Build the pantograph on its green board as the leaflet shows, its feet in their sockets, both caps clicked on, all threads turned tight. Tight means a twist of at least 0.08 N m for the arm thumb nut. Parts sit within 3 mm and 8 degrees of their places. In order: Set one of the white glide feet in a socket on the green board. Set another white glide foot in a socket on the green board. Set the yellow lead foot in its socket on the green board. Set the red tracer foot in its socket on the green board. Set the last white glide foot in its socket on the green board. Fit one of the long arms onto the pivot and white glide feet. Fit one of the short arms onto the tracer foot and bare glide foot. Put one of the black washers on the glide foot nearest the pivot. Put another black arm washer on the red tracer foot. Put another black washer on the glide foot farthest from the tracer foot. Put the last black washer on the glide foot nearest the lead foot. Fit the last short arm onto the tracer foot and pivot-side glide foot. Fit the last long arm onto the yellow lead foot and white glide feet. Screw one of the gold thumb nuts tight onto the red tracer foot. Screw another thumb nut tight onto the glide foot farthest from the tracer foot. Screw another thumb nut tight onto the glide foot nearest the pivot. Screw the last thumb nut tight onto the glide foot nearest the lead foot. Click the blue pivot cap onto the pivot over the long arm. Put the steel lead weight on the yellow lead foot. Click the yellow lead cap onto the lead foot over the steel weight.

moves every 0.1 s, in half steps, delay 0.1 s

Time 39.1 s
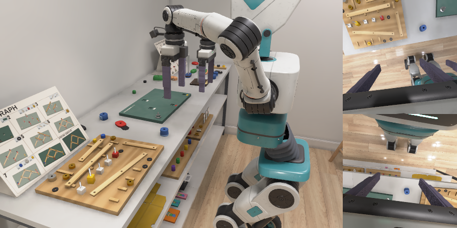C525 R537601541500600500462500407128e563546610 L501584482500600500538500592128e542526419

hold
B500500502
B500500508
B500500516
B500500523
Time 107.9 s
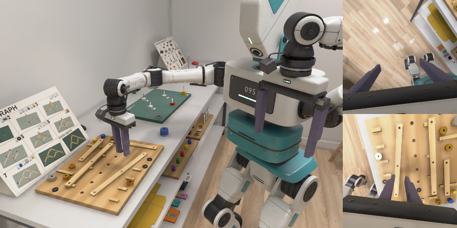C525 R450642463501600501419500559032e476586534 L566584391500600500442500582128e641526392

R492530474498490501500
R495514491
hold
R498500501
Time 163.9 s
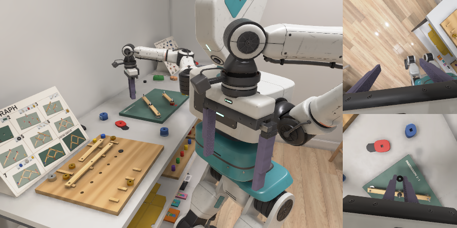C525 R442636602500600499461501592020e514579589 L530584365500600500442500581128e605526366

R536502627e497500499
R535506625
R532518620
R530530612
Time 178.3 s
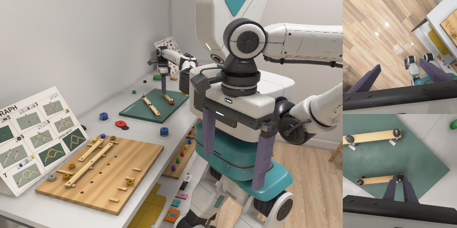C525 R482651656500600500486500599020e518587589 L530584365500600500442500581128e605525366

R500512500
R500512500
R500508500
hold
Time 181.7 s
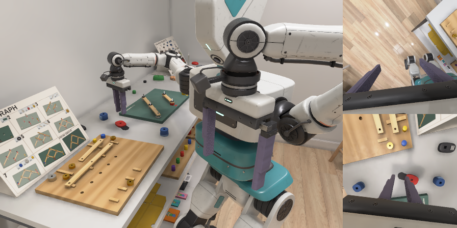C525 R432636546500600501423499564032e494580586 L530584365500600500442500581128e605526366

R445500384498478501500
R446502386498480501500
R446508386498482501500
R448518389498480501500
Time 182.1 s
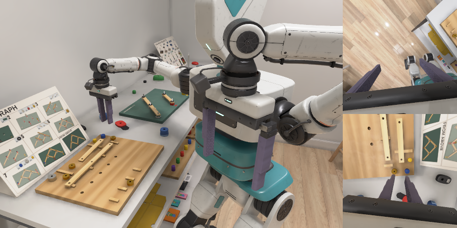C525 R420637521501600500414500550032e471583574 L530584365500600500442500581128e605526366

R453534398499478503500e429512428
R462544418499480503500e447506440
R475540448499486503500e471506461
R486530476499490503500e486508480
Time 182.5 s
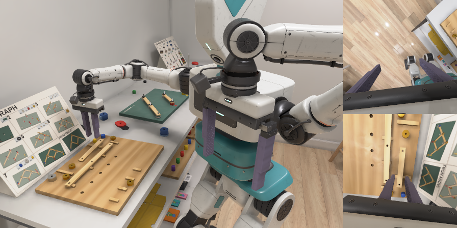C525 R410643499501600500407500536032e455585558 L530584365500600500442500581128e605526366

R494516494
R499504498498500501500
hold
hold
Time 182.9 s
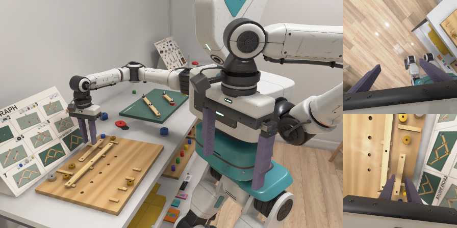C525 R408647495500600500405500533032e453587555 L530584365500600500442500581128e605526366

R501524502
R503548501
R502548499
R500534500
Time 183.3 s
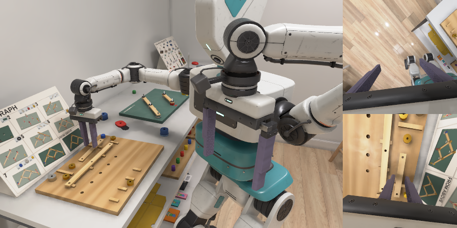C525 R409652495500600500406500533032e453588556 L530584365500600500442500581128e605526366

R500518500
hold
hold
R500498500500500500468
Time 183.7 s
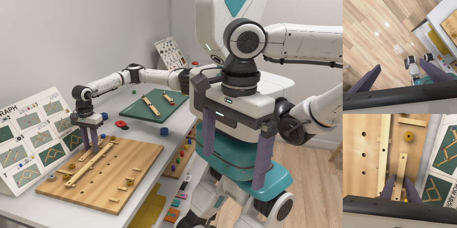C525 R409657495500600500406500533032e453589556 L530584365500600500442500581128e605526366

hold
hold
hold
hold
hold
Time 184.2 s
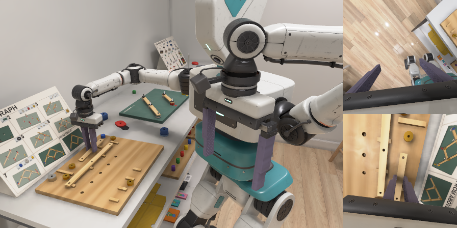C525 R409657495500600500406500533021e453589556 L530584365500600500442500581128e605526366

R500498500
R500480500
R500462500
R500454500
R500458500
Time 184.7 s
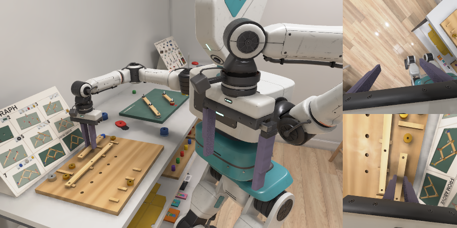C525 R409652495500600500406500533021e453588556 L530584365500600500442500581128e605526366

R500476500
R500492500
hold
hold
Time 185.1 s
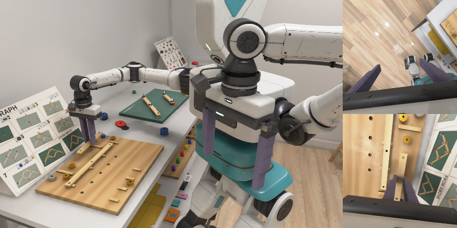C525 R408647495500600500406500533021e453587556 L530584365500600500442500581128e605526366

R500476500
R500454500
R500450500
R500460500
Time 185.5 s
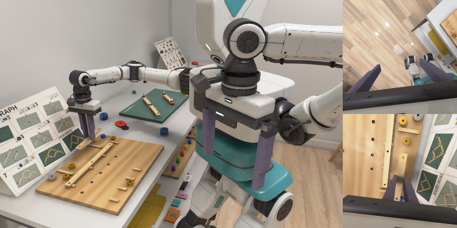C525 R409641495500600500406500533021e453586555 L530584365500600500442500581128e605526366

R500478500
hold
R500500500
hold
B498500500
B490500500
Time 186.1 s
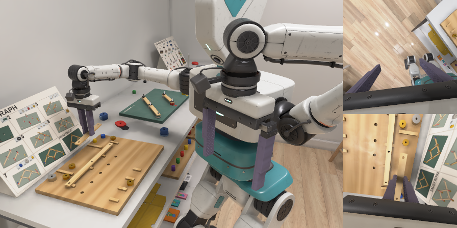C525 R409636495500600500406500533021e452585554 L530584365500600500442500581128e605526366

B476500500
B462500500
B452500500
R501498502 B449500500
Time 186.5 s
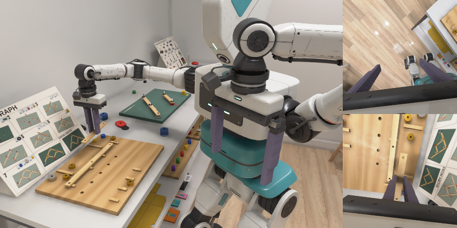C525 R416637501500600500406500533021e460585560 L538584370500600500442500581128e612526371

B453500500
B465500500
B481500500
hold
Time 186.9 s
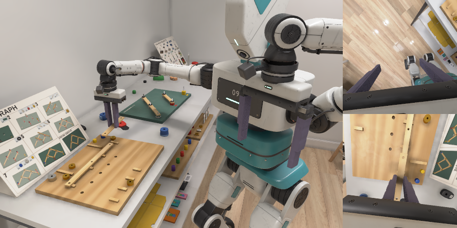C525 R433636513499600500406500533021e476585572 L555584382499600500442500581128e629526383

hold
hold
hold
hold
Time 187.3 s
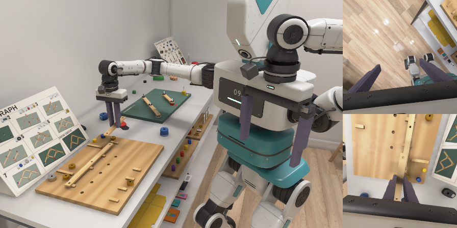C525 R433637513500600500406500533021e477585572 L555584382500600500442500581128e630526383

hold
R511500528500506500500
R527500559500514500500
R541500587498520501500
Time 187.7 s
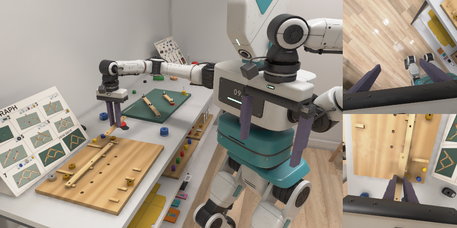C525 R434636515500600500406500534021e478585574 L555584382500600500442500581128e630526383

R546500605497524499500
R549500615497524499500
R552500615499526498500
R552498615500526500500
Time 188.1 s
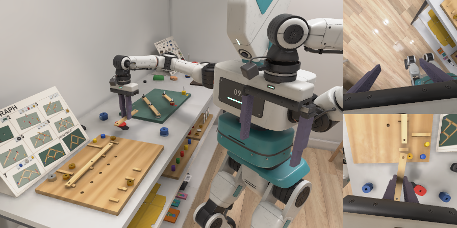C525 R444637537499600498413500550021e496583592 L555584383500600500442500581128e630526383

R552500615498526501500e605494551
R551500614498526501500e606500541
R549500615498526501500e605498530
R550500616500526500500e601494520
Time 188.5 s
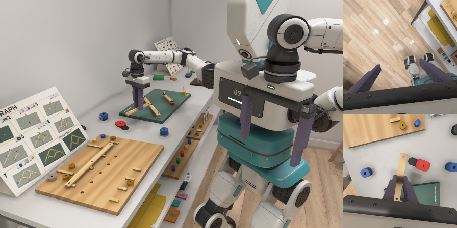C525 R455636563497600497425500566021e520581604 L555584383500600500442500581128e630526383

R550500616500526500500e595500513
R550498616498524501500e586506506
R550500616498524501500
R550504616501524502500
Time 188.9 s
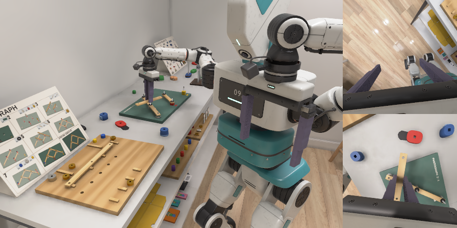C525 R466636588496600496439500579021e542581607 L555584383500600500442500581128e630526383

R548508613501524502500e559502494
R547520607500524500500e547510494
R544530597502524499500e534510495
R531532570503520501500e523510496
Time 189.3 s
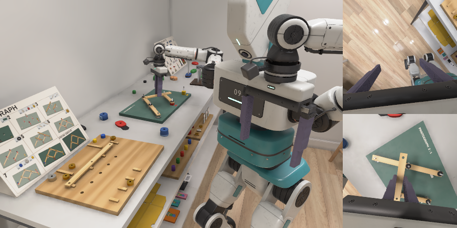C525 R477639613494600496455501589021e555582606 L555584382500600500442500581128e630526383

R517528541503516501500
R508516518
R501504506
hold
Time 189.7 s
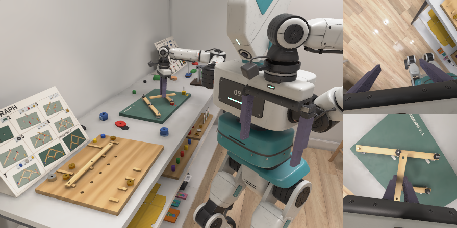C525 R482644624494600498466500594021e559584605 L555584383500600500442500581128e630526383

hold
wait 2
R499500498
hold
R499500498
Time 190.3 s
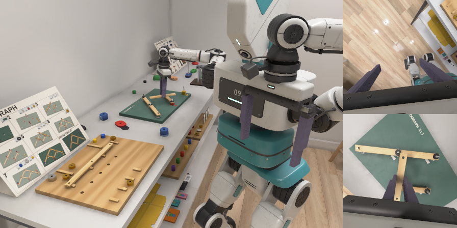C525 R482644624494600498465500594021e559584605 L555584383500600500442500581128e630526383

hold
hold
R495508482
R488514468
R490512471
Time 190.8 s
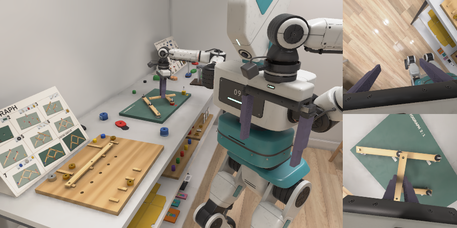C525 R481646621494600498466500594021e558584605 L555584383500600500442500581128e630526383

R494506485
R497504495
hold
hold
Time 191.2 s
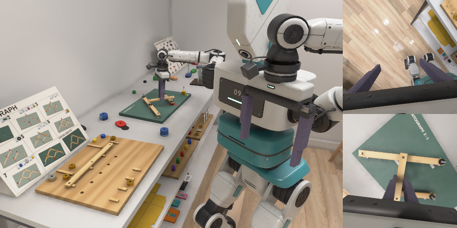C525 R480647618494600498466500594021e558584606 L555584383500600500442500581128e630526383

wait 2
R503502501
R503506501
R500510500
R500510500
R500510500
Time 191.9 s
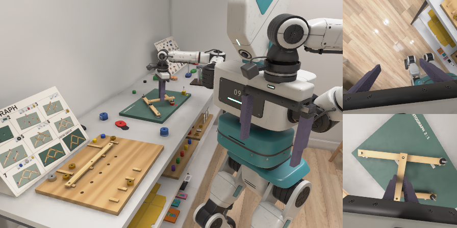C525 R480648618494600498465500594021e558585605 L555584383500600500442500581128e630526383

R500512500
R500512500
R500512500
R500510500e502512499
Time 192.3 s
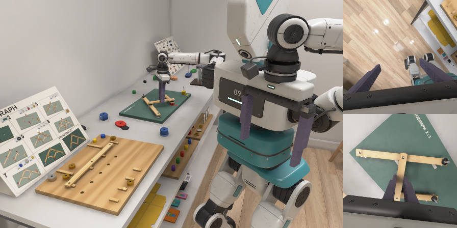C525 R480651618494600498465500594021e558585605 L555584383500600500442500581128e630526383

R500508500
hold
hold
hold
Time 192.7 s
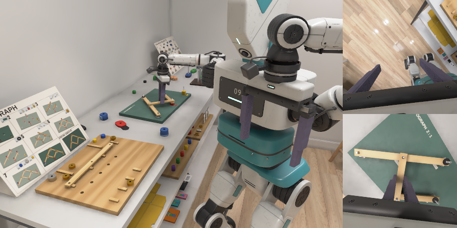C525 R480652618493600498465500594021e558587605 L555584382500600500442500581128e630525383

R500502500500500500511
hold
hold
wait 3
R500498500
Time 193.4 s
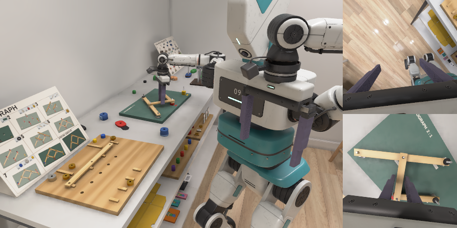C525 R480653618493600498466500594032e558587605 L555584383500600500442500581128e630525383

R500478500
R499454498500498500500
R492434477500490500500
R478424450501482497500e472478504
